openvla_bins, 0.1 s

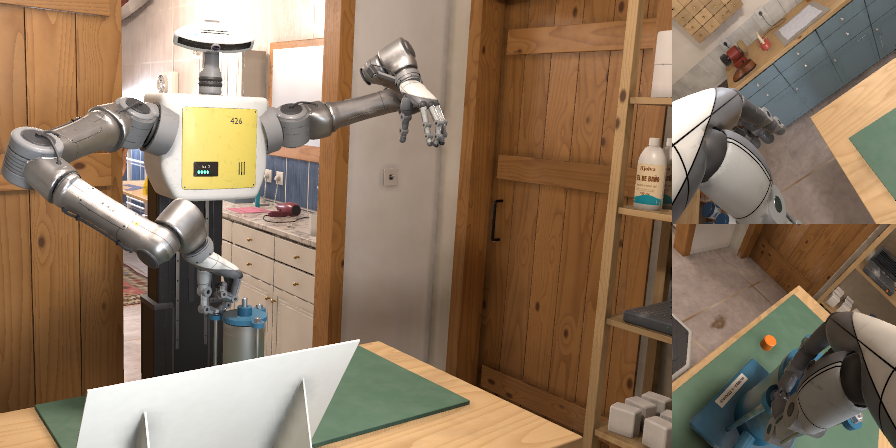R -254 188 1522, -6 99 16, 69 -7 72, 0, tips 18 39 122, 20 63 124, 7 48 68, -11 46 61. L 198 -210 1769, -4 99 16, -56 -16 81, 104, tips 9 10 133, 25 -112 135, 7 -113 135, -11 -113 131. Base. Camera 626, 4 -99 -16

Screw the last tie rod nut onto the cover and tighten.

128 128 128 129 132 128 0 128 128 128 128 128 128 128 128 128 128 128 128 128 128 128 128 128 128 255 128 128 128 128 128 128 128 128 128 128 128 128 128 128 128
